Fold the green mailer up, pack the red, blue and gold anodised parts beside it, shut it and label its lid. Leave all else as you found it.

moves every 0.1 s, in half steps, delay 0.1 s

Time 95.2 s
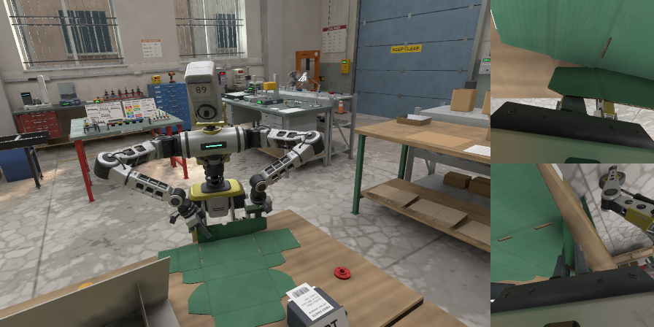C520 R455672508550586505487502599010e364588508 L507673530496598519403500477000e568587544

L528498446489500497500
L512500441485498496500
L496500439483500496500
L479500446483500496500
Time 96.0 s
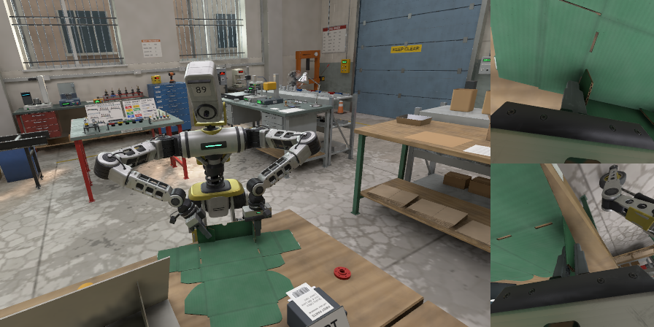C520 R455672508550586505487502599010e364588508 L503673509500600501403500477000e562585538

L443500502e457498467
L447500517
L455500527
L474500521
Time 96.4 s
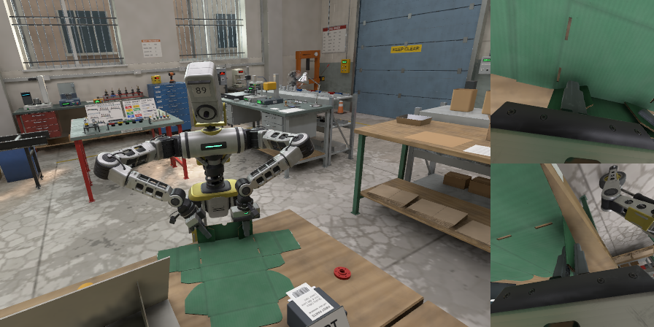C520 R454672508550586505487502599010e364589508 L492673510500600500403500477000e553585532

L492500508
L499500502500500500500
L501494498
L510466483
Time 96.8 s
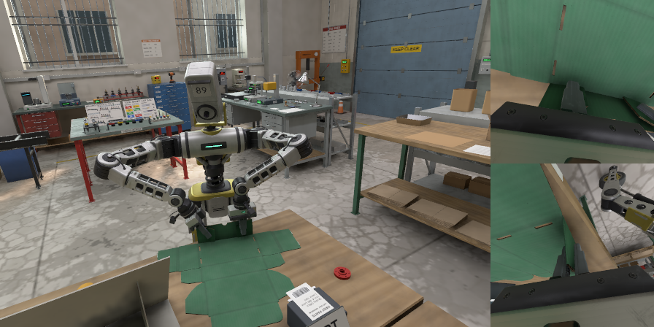C520 R454672508550586505486502599010e364588508 L490673512500600500403500477000e552585530

L521436466500500500526
L514428449
L507440435500500500540
L511480425500500500540
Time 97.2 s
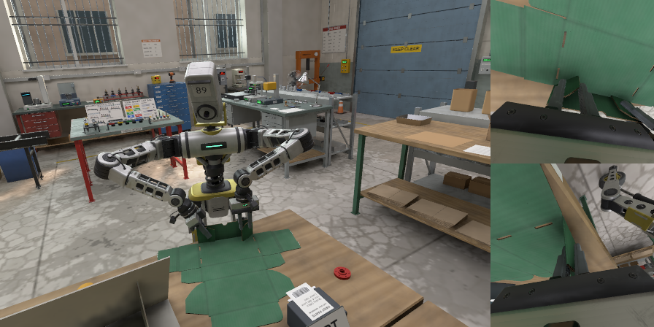C520 R455672508550586505487502599010e364589508 L492661504500600500403500477040e554580533

R501502498500498500516 L519524427500500500540
R502502489500494500500 L515564453500500500534
R503502479500492500540 L507586480e482540484
R506500472500494500530 L501582498e485538487
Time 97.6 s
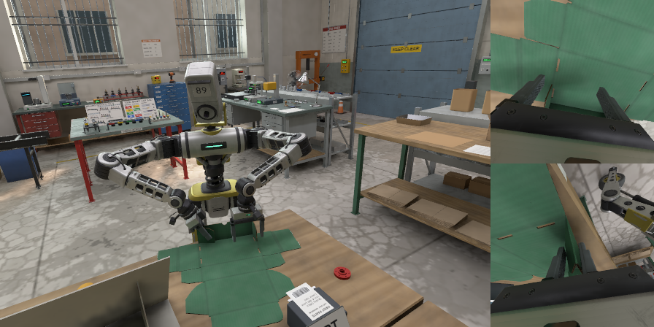C520 R455672506550586507483502599054e365588508 L495670491499600501403500476100e549586529

R508498467500496500534 L500562500
R510500465 L500546502
R502500467 L500532500
R467494473 L500522500
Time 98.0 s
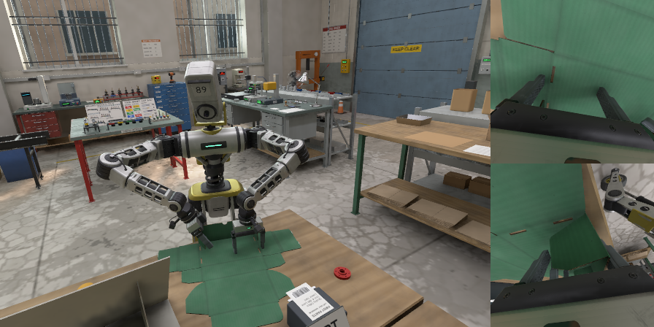C520 R456672499549587508481502598088e367589506 L495679491500600500403500477100e548591528

R431490478
R415490480
R417492479499494502496
R424492477496478509500
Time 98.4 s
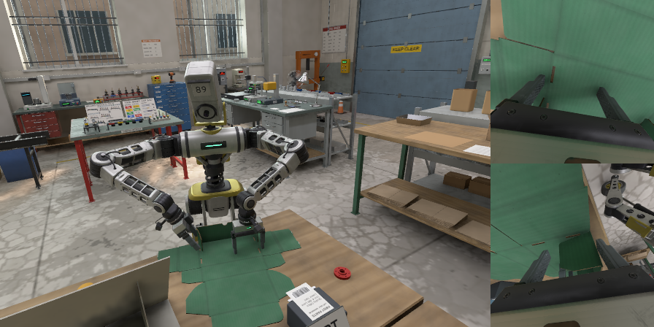C520 R442670496550586508481502598088e357589513 L495679491500600500403500476100e548591528

R435492479493462514496
R446492482490452517500e502482500
R451494483490448517495
R455494482490446519500
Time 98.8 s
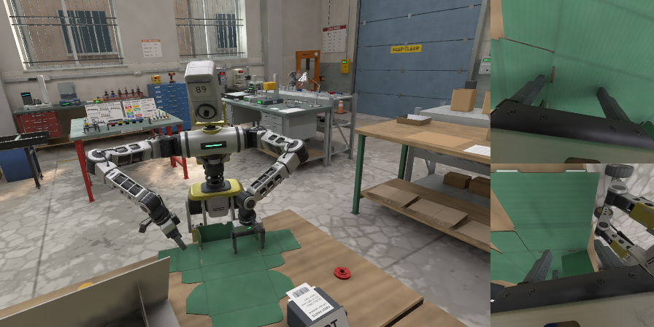C520 R427668492535592516449505586075e352587517 L495679491500600500403500476100e548591528

R454494480490446519491
R458496479488446517500
R458500479487446514488
R459502477486446512500
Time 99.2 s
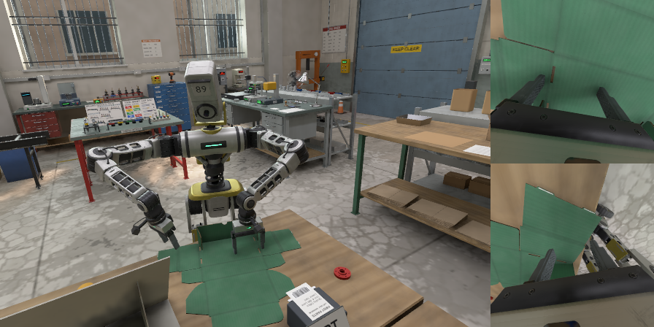C520 R417667488517597518419503558054e354585516 L495679491500600500403500476100e548591528

R461506475486446510483
R465510474485446508500
R467514473487446505481e502494500
R468516471487446505500
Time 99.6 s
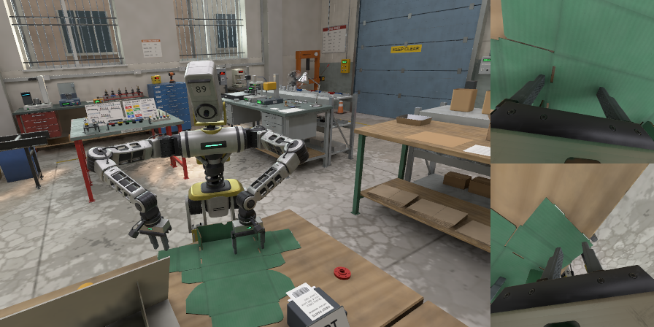C520 R410668484506599512404503526023e354585516 L495679491500600500403500476100e548591528

R470514470484446504482
R473516472486448501500
R475514475488452501500
R484510483492468502500
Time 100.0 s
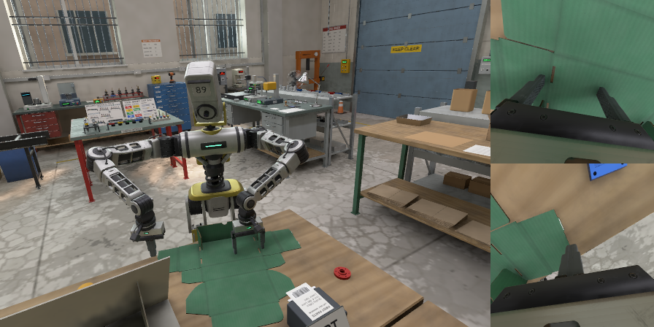C520 R403671478501600502402501483000e352585517 L495679491500600500403500476100e548591528

R492506492496486501500
hold
hold
hold
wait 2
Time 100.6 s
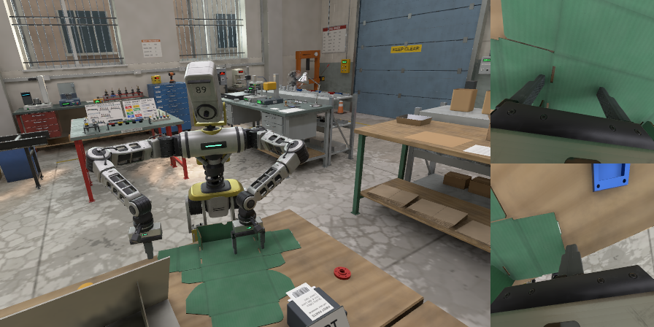C520 R402672477500600500403500477000e352586518 L495679491500600500403500476100e548591528

R501502496
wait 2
R501502498
hold
R501506498
R500524502500502500500 L500522498500504500500
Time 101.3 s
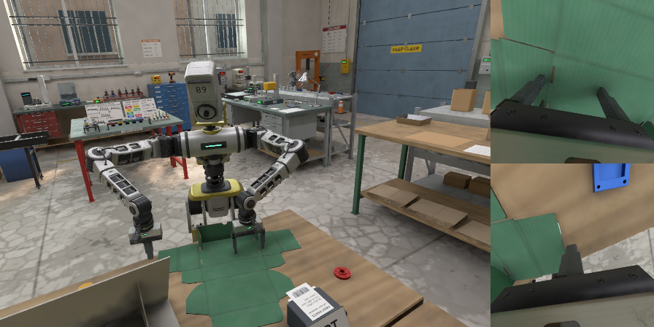C520 R402672477500600500403500477000e352586518 L495679491500600500403500476100e548591528

R501540506500504500500 L501522496
R503540503 L501522494500506500500
R504528499
R506514501
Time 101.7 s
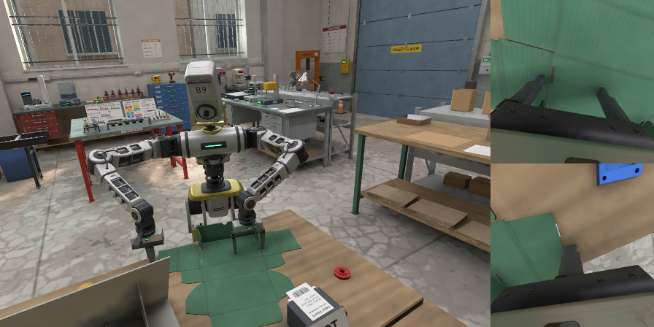C520 R403679478500600500402500478000e353589516 L495679491500600500403500477100e547591528

R511506502
R515504501
R516504500
R510504500500500500500
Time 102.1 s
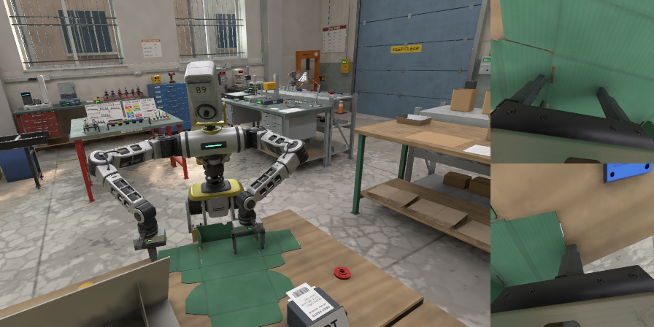C520 R404679478500600500402500479000e354589515 L495679491500600500403500477100e547591528

R508502500
R510494500
R513484501
R515476501
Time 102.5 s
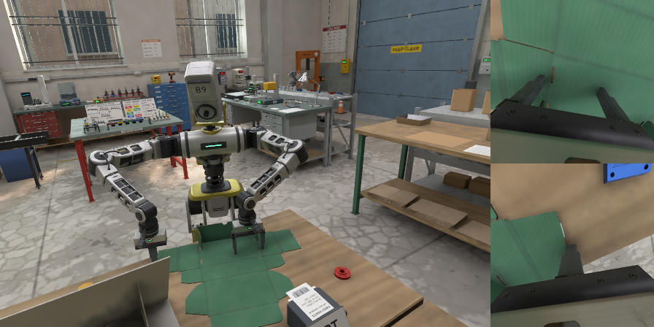C520 R405679478499600499402499479000e355589515 L495679491500600500403500478100e547591528

R516476500e502484500
R518478500 L500522498
R519478502
R521478503
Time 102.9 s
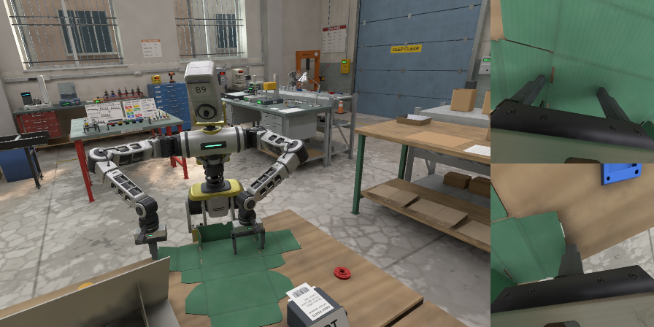C520 R406674479498600499402498479000e354586515 L495679490500600500403500478100e547591528

R523480503
R525482502
R530482503
R536478506
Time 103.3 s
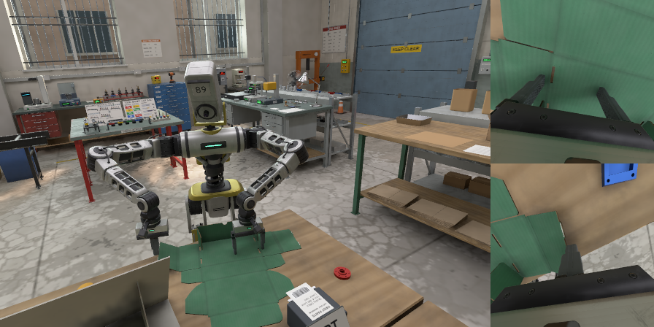C520 R408669479498600499402498479000e355584515 L495679490500600500403500478100e547591528

R543476506
R549480509
R547484509
R532496505
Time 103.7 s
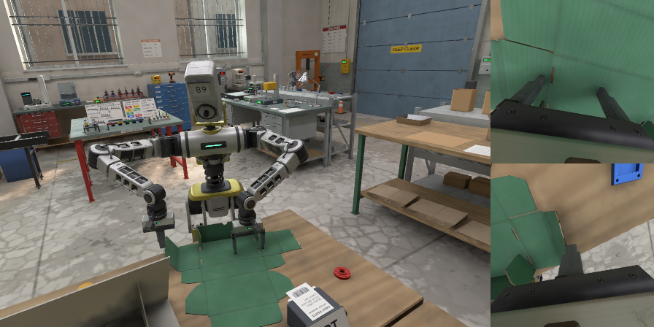C520 R415662481499600499402499479000e357581514 L495679490500600500403500478100e547591528

R515506501
hold
hold
hold
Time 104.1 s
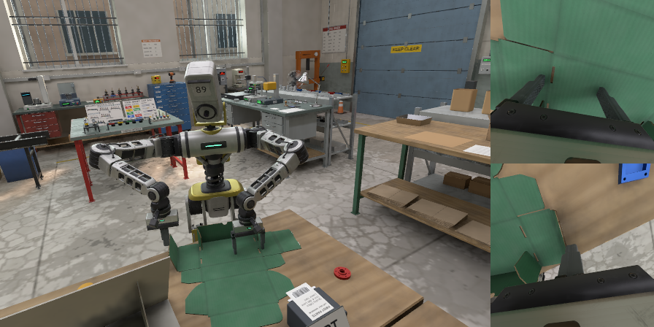C520 R418661481500600499402500479000e359581513 L495679490500600500403500478100e547591528

R465518484
R434526467
R440526439e489510507
R468520419
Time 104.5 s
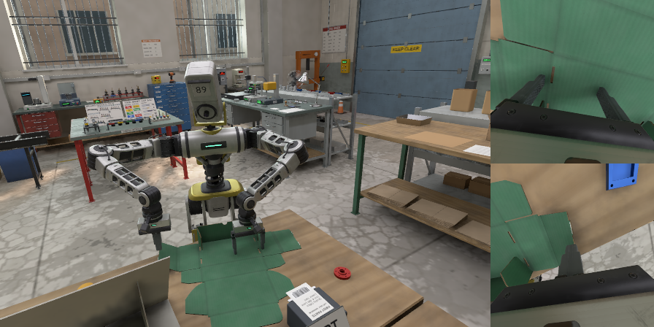C520 R409664477500600500402500479000e355583515 L495679490500600500403500478100e547591528

R505512410
R533506414
R560506434
R576514457
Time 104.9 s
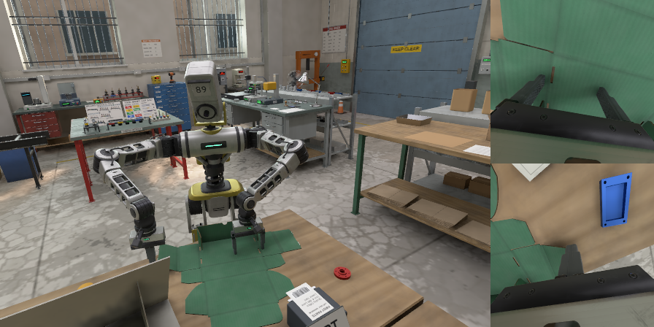C520 R411666459500600500402500479000e364585509 L495679490500600500403500478100e547591528

R585522487
R583530511
R557544513e540516486
R526554506e528522489
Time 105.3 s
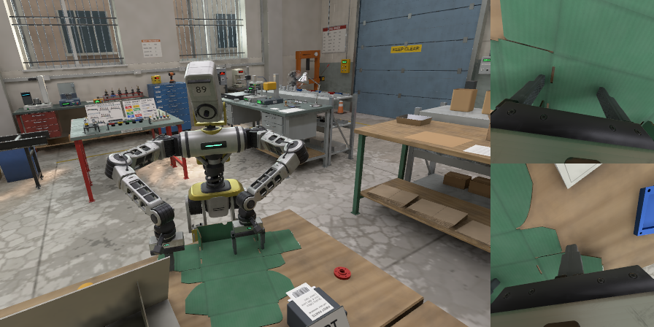C520 R429673458500600500402500478000e380589501 L495679490500600500403500478100e547591528

R508548500
R504530499
R506516499
R510506500
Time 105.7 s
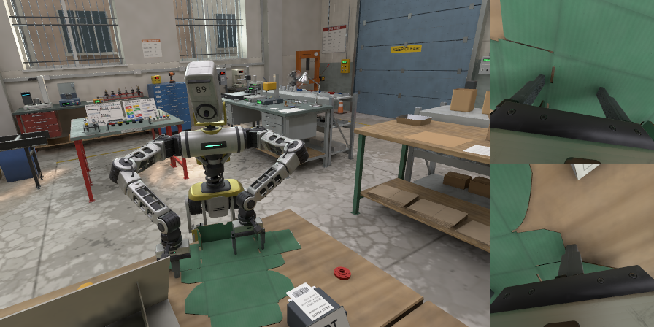C520 R431679459500600500402500479000e382592500 L495679490500600500403500478100e547591528

R512504499
R512504499
hold
R512502499
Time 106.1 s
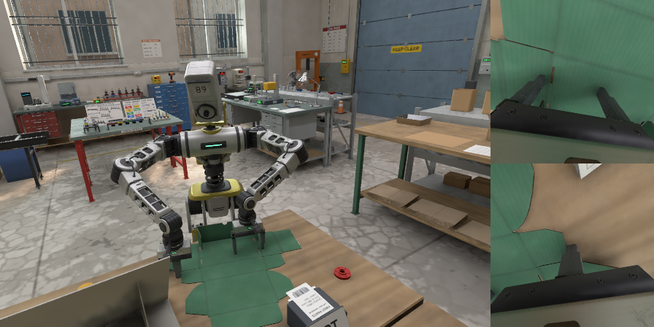C520 R432679459499600500402499479000e383592500 L495679490500600500403500478100e547591528

R513494501
R515484501
R517476502
R519474502
